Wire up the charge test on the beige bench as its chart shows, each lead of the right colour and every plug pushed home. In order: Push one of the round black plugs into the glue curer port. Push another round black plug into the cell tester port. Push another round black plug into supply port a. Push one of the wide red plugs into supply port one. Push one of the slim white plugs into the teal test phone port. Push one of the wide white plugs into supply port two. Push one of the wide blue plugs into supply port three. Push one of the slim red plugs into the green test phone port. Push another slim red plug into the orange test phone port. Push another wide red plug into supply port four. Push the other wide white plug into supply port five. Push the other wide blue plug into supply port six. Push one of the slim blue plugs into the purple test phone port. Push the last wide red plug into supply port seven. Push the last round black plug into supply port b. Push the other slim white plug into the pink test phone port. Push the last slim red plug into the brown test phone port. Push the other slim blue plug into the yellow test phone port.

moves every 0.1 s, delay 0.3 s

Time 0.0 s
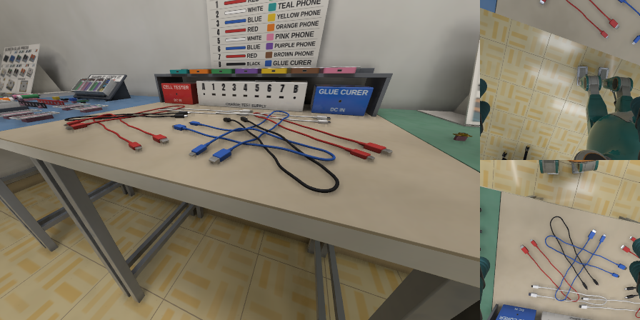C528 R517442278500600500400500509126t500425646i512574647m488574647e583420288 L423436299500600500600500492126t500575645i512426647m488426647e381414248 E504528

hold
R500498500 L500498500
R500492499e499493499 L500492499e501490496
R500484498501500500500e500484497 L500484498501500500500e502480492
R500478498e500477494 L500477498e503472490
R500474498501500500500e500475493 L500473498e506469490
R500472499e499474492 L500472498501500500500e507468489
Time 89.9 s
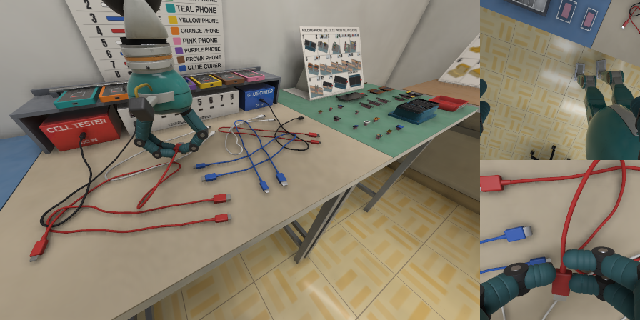C539 R470548314500600500401500488007t500488629i512511630m488514630e543469333 L399441213500600501570500571126t500575645i512426647m488426647e431402150 E454539

B513490565
B512491559
B511493552
B509494544
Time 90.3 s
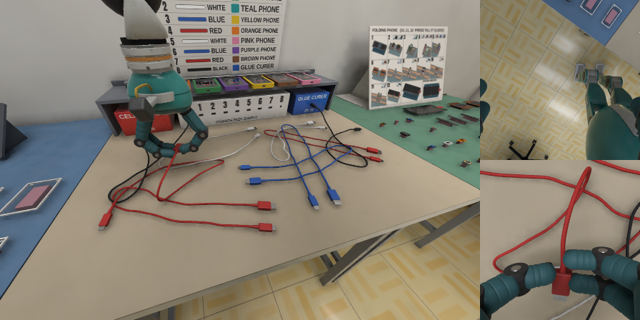C539 R470548314500600500401500488007t500488629i512511630m488514630e543469334 L399441213500600500570500571126t500575645i512426647m488426647e431402150 E454539

B507495535
B505496526
B503497516
hold
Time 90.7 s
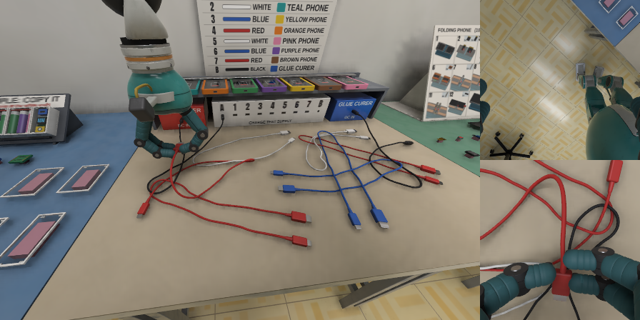C540 R470548314500600500401500488007t500488629i512511630m488514630e541469334 L399441213500600500570500571126t500575645i512426647m488426647e432402149 E454539

hold
hold
hold
hold
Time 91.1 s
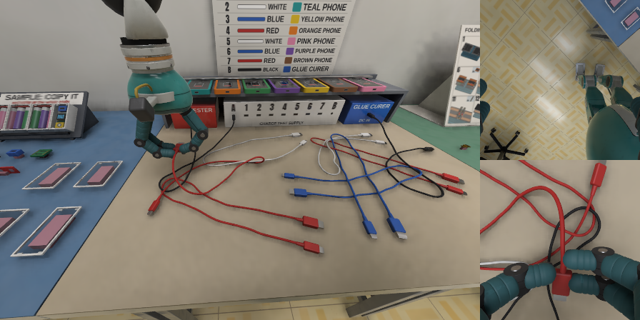C540 R470548314500600500401500488007t500488629i512511630m488514630e540469335 L399441213500600500570500571126t500575645i512426647m488426647e432402148 E454539

hold
hold
hold
R506500505
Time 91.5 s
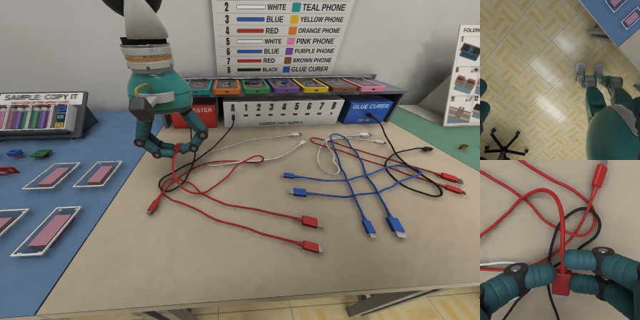C539 R470548314500600500401500488007t500488629i512511630m488514630e540469335 L399441213500600500570500571126t500575645i512426647m488426647e432402148 E454539

R512500511501499499500
R521499518502499499500
R528499524502499498500
R535499531502498498500
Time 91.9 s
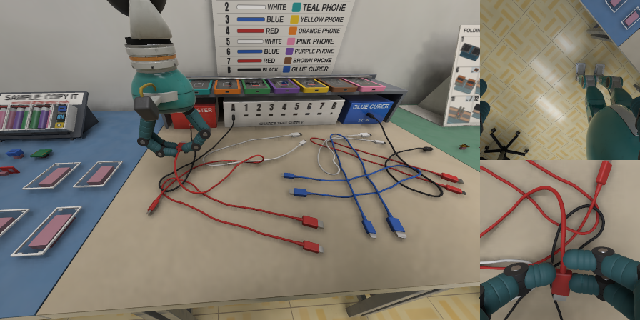C539 R472548315500600500401500488007t500488629i512511630m488514630e541469335 L399441213500600500570500571126t500575645i512426647m488426647e433402149 E454539

R540500535503498497500
R541500536503498497500
R540499536503498497500e535487499
R536499533503498498500e530487497
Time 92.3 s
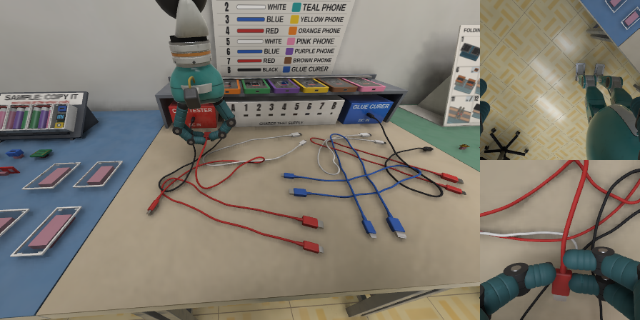C539 R485547327503600503401503486007t500488629i512511630m488514630e552467337 L399441213500600500570500571126t500575645i512426647m488426647e433402148 E454539

R531500529503498498500
R522504528
R515510528501499499500
R507513529
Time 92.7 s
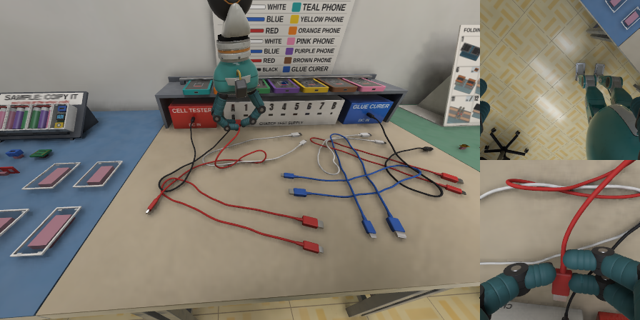C539 R502547342506600508402507483007t500488629i512511630m488514630e567462336 L399441213500600500570500571126t500575645i512426647m488426647e432402148 E454539

R501513527
R499511520
R499508514
R499504507
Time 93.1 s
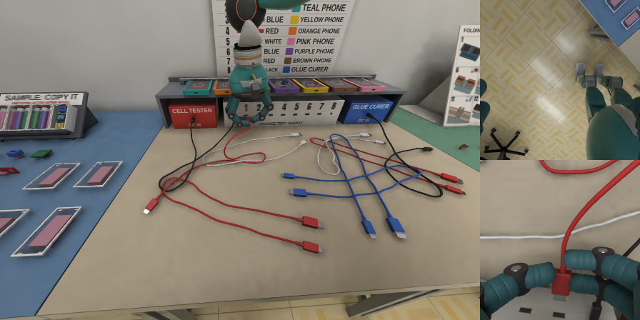C539 R508551354507599509402509482007t500488629i512510630m488514630e572463335 L399441213500600500570500571126t500575645i512426647m488426647e433402149 E454539

hold
R500500500
hold
hold
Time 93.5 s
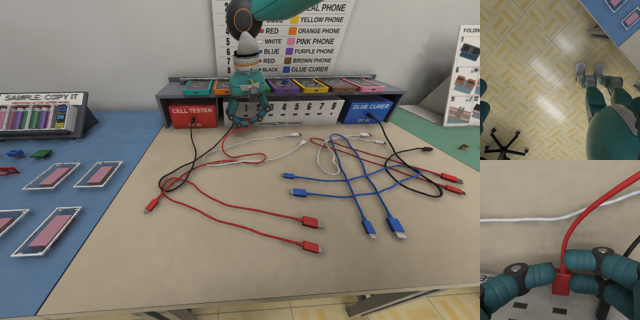C539 R508554359507599509402509482007t500488629i512510630m488514630e570465336 L399441213500600500570500571126t500575645i512426647m488426647e433402148 E454539

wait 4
R499500503
R499500506499500500500
R499500507
R499500507499500499500
hold
hold
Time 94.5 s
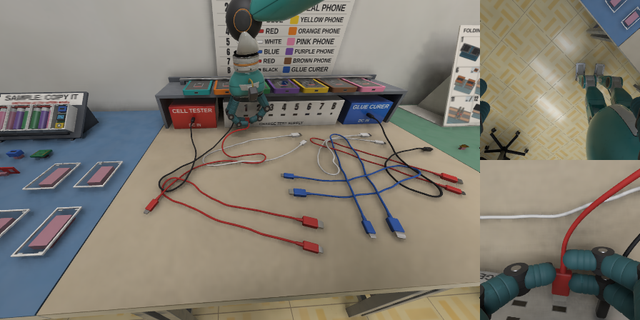C539 R507554360507599509402509481007t500488629i512510630m488514630e569466336 L399441213500600500570500571126t500575645i512426647m488426647e433402149 E454539

R499500501t500513492i500491495m500487494
Rt500511493i500492496m500488495
Rt500512492i500491495m500488494
Rt500514491i500490494m500486493
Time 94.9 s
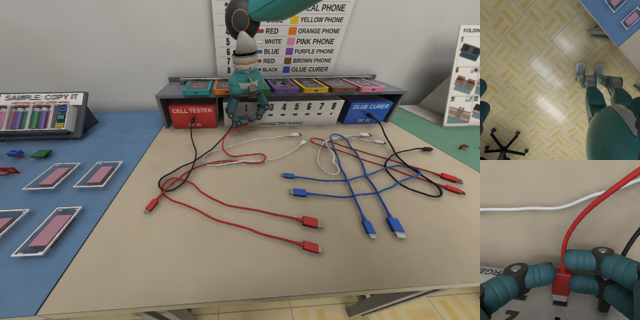C539 R507554362508599508402510481007t500488629i512510630m488514630e568466336 L399441213500600500570500571126t500575645i512426647m488426647e433402149 E454539

Rt500515490i500489493m500485492
Rt500516489i500488493
hold
hold
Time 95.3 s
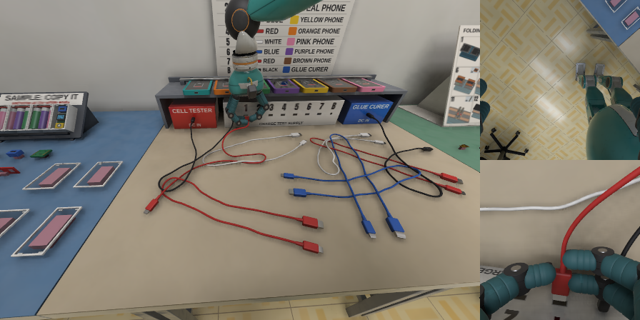C539 R507554362508599508402510481007t500488629i512510630m488514631e568466336 L399441213500600500570500571126t500575645i512426647m488426647e433402149 E454539

R499500503500501500500
R498501504
R498501506
R499502507
R499502508
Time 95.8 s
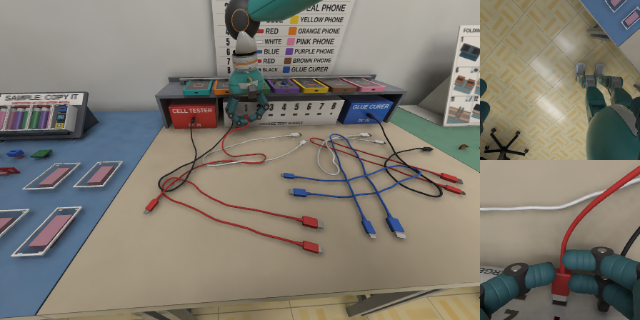C539 R507554362508599508402510481007t500488629i512510629m488514631e568466336 L399441213500600500570500571126t500575645i512426647m488426647e433402149 E454539

R499501510
R499501512
R498501513
R498501515
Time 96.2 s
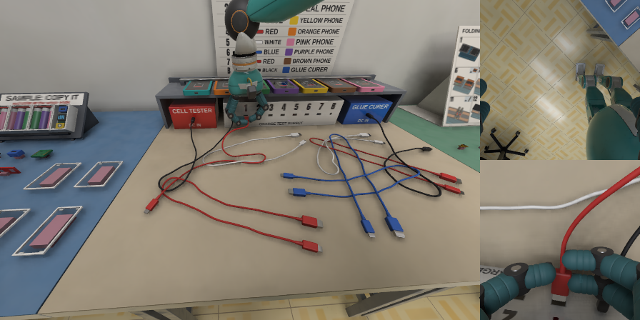C539 R507555363508599508402509480007t500488629i512510629m488513631e568467337 L399441213500600500570500571126t500575645i512426647m488426647e432402149 E454539

R498501517
R498501519
R498501521
hold
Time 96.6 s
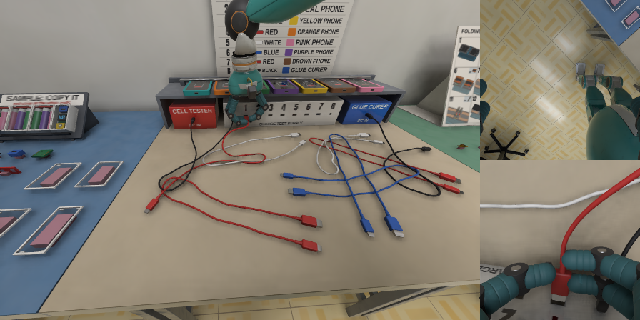C539 R507555363508599507403509478007t500488629i512510629m488513630e567467337 L399441213500600501570500571126t500575645i512426647m488426647e432402149 E454539

hold
hold
hold
R499500501500504500500
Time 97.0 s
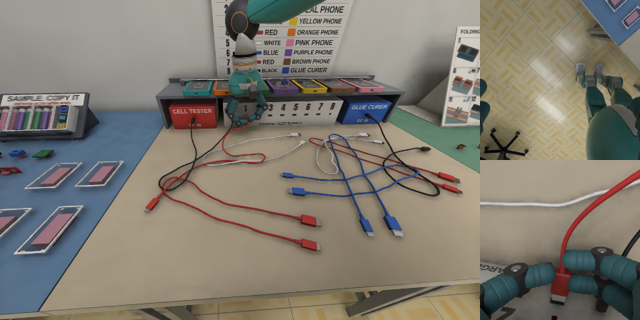C539 R507555364507599507403509476006t500488629i512510629m488513630e567467337 L399441213500600501570500571126t500575645i512426647m488426647e432402150 E454539

R500499484500502500500
R500498476498501499500
R502494481t500513492i500491495m500487494e503492500
R501493490t500512493i500492496m500489495
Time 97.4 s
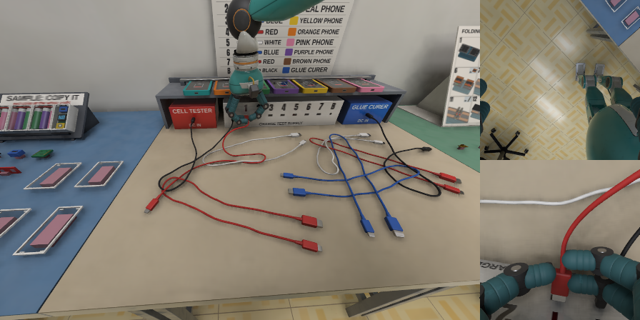C539 R507554362506599509403508476007t500488629i512510629m488513630e569466336 L399441213500600500570500571126t500575645i512426647m488426647e433402149 E454539

hold
hold
hold
hold
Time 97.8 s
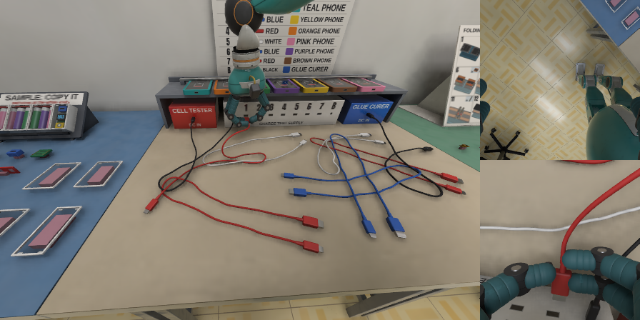C539 R507552355507599508403509477007t500488629i512510630m488514631e570464336 L399441213500600500570500571126t500575645i512426647m488426647e432402149 E454539

hold
R501500499
hold
hold
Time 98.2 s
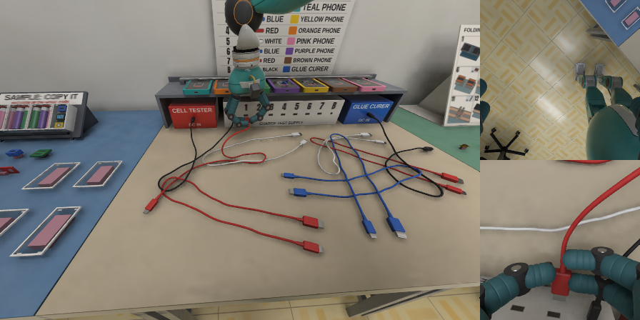C539 R507552355507599507403509477007t500488629i512510630m488514631e570463336 L399441213500600500570500571126t500575645i512426647m488426647e432402149 E454539

hold
hold
hold
hold
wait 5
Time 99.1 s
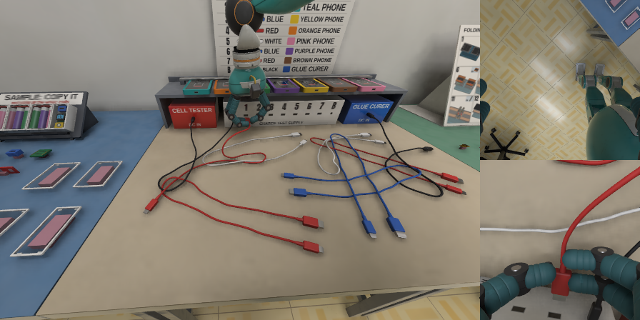C539 R507552355507599507403509477007t500488629i512510630m488514631e570463336 L399441213500600500570500571126t500575645i512426647m488426647e432402149 E454539

R502499497499505501500
R504498493498513502500
R507498489498521503500
R510497486497528504500
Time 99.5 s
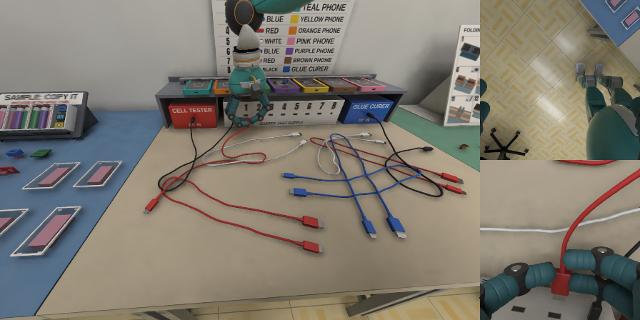C539 R507552355507600507403508478007t500488629i512510630m488514631e570463336 L399441213500600500570500571126t500575645i512426647m488426647e432402149 E454539

R512494484497535504500
R514492484498539503500t500513492i500491495m500487494
R515491487499540501500t500514491i500490494m500486493
R516490492499539499500t500516489i500488493m500485492
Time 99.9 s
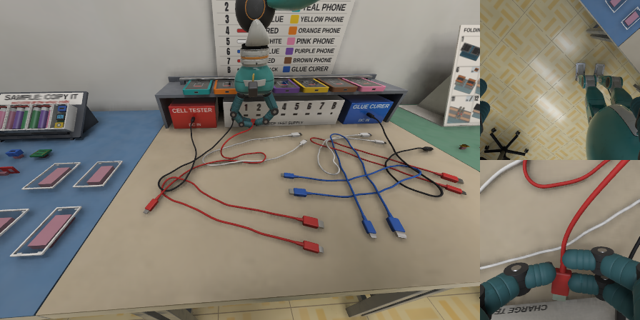C539 R511551350503600501401503513007t500488629i512510630m488514631e575462335 L399441213500600500570500571126t500575645i512426647m488426647e432402149 E454539

R516495494498537498500m500484491e511491496
R515502495497536498500
R513511495498533498500
R512519496498529499500
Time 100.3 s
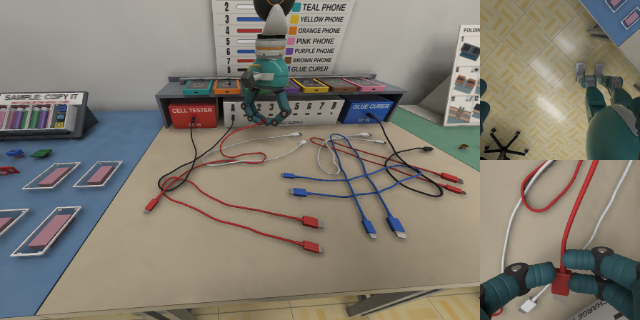C539 R517547345502600498425503566007t500488629i512510630m488514631e583459332 L399441213500600500570500571126t500575645i512426647m488426647e432402149 E454539

R509526497498521499500
R506528498499513500500m500485492
R502524499500506500500t500512492i500492495m500488494
R501517500500502500500
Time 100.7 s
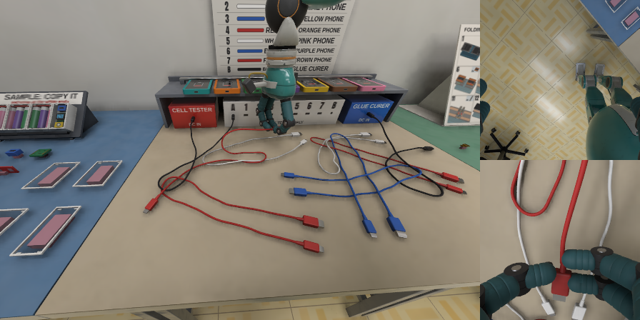C539 R523553342502600494463507593006t500488629i512510630m488514631e586458331 L399440213500600500570500571126t500575645i512426647m488426647e432402148 E454539

R500509500t500507495i500496497m500492496
Rt500498499i500504499m500501498
Rt500491501i500510500m500506499
R500500500t500490501i500510501m500507500
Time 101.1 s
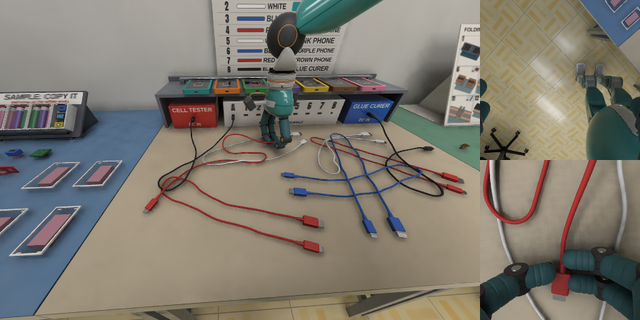C539 R524562342502600493471508595007t500488629i512510630m488514631e585463332 L399440213500600500570500571126t500575645i512426647m488426647e432402148 E454539

Rt500491500i500508501m500506500
Rt500497500i500503501
Ri500501500m500501500
Rt500501500
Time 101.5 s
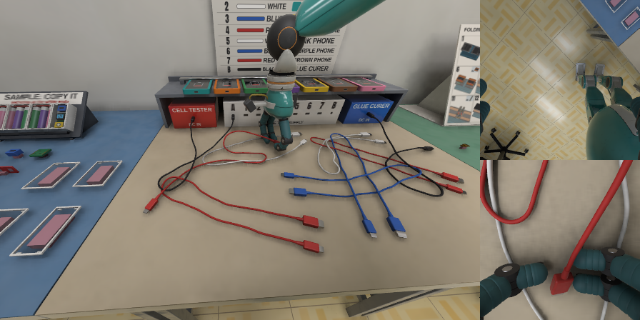C539 R524562342502600493471507595022t500480630i512519630m488519630e585464332 L399440213500600500570500571126t500575645i512426647m488426647e432402148 E454539

hold
R500499500
R500493500
R501486500501500500500
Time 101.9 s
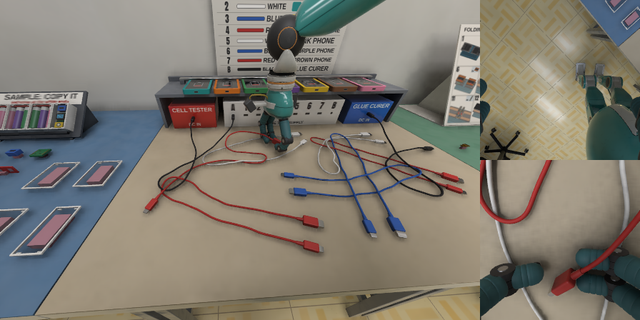C539 R524562342502600493471507595026t500478630i512521631m488521630e585464332 L399440213500600500570500571126t500575645i512426647m488426647e432402148 E454539

R504479501503500501500
R506476502504500501500
R506479501504500501500
R505486501503500501500
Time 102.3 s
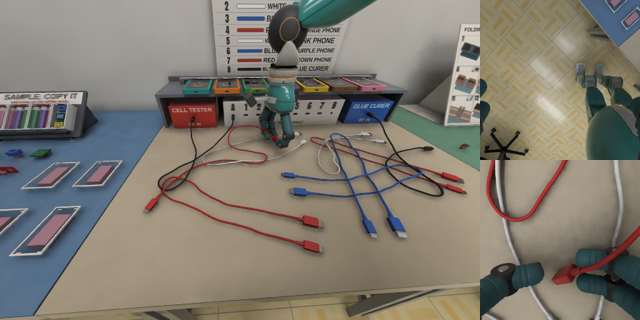C539 R524558342502600494471506595025t500478630i512521631m488521630e586462331 L399440213500600500570500571126t500575645i512426647m488426647e432402148 E454539

R503493501502500501500
hold
hold
hold
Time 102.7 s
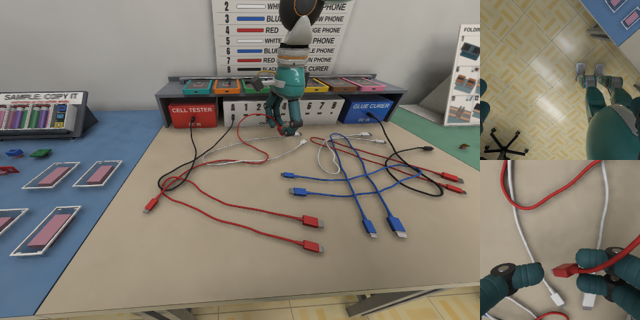C539 R527550343500600499471500596025t500478630i512521631m488521630e591456329 L399441213500600500570500571126t500575645i512426647m488426647e432402149 E454539

hold
hold
R500500501
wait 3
R499507500
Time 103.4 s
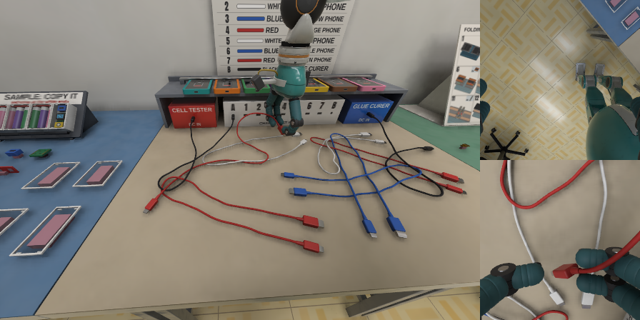C539 R527550343500600500471500596025t500478630i512521631m488521630e592456328 L399440213500600500570500571126t500575645i512426647m488426647e432402148 E454539

R499513500
R500515500
R501513500t500496500i500504500m500504500
R504510501t500495500i500505500
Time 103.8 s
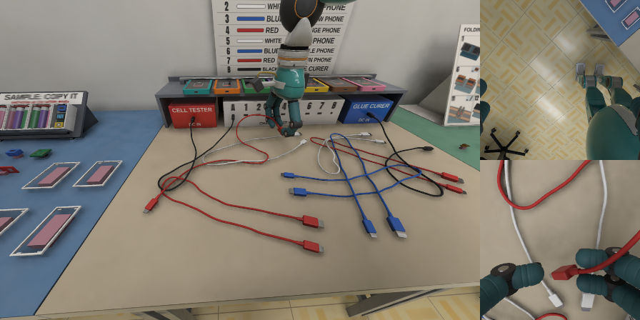C539 R527552343500600500471500596025t500478630i512521631m488521630e591456329 L399440213500600500570500571126t500575645i512426647m488426647e432402149 E454539

R506506502t500496500i500504500
R508505502t500493500i500507500m500507500
R509505502t500497500i500503500m500503500
R510503503t500493502i500508502m500508502
